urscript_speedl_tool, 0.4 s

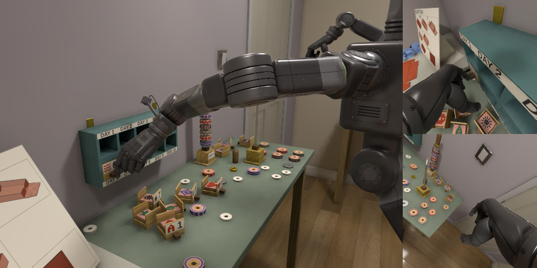R 532 94 1410, 0 100 0, -94 0 34, 35, tips 15 13 124, 15 81 126, 6 43 74, -10 40 66, -22 39 59. L -212 344 790, -32 91 27, 63 -1 78, 44, tips 15 -6 125, 14 -87 125, 6 -43 74, -10 -40 66, -22 -39 60. Base. Camera 499, 0 29 96, 100 1 0

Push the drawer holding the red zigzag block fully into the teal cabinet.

speedl(in_tool([-0.001, 0.002, 0.001, 0.00, 0.00, 0.00]), a=5) # right
rq_move(162) # right
set_thumb([0.000, 0.000, 0.000]) # right
set_index([0.000, 0.000, 0.000]) # right
set_middle([0.000, 0.000, 0.000]) # right
set_ring([0.000, 0.000, 0.000]) # right
set_little([0.000, 0.000, 0.000]) # right
speedl(in_tool([-0.135, 0.007, -0.013, -0.06, 0.02, 0.13]), a=5) # left
rq_move(137) # left
set_thumb([0.000, 0.000, 0.000]) # left
set_index([0.000, 0.000, 0.000]) # left
set_middle([0.000, 0.000, 0.000]) # left
set_ring([0.000, 0.000, 0.000]) # left
set_little([0.000, 0.000, 0.000]) # left
set_base([0.000, 0.000, 0.000])
